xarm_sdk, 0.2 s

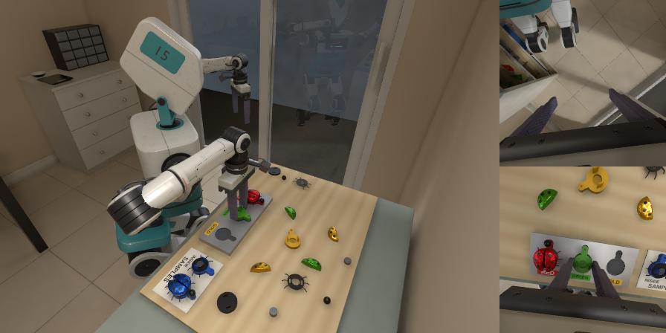R 183 -368 49, 0 0 -100, -82 -57 0, 46. L 440 201 89, 0 0 -100, 0 100 0, 128. Base. Camera -49 -956 672, 34 74 -58, 91 -42 -1
right.set_servo_cartesian([182.5, -367.8, 49.2, 179.8, -0.1, -55.0])
right.set_gripper_position(305)
left.set_servo_cartesian([439.9, 200.5, 88.8, -180.0, 0.0, 180.0])
left.set_gripper_position(850)
base.move(0.0, 0.0, 0.0)

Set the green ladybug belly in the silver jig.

right.set_servo_cartesian([181.6, -367.5, 47.2, 179.8, -0.1, -55.1])
right.set_gripper_position(239)
left.set_servo_cartesian([439.9, 200.5, 88.7, -180.0, 0.0, 180.0])
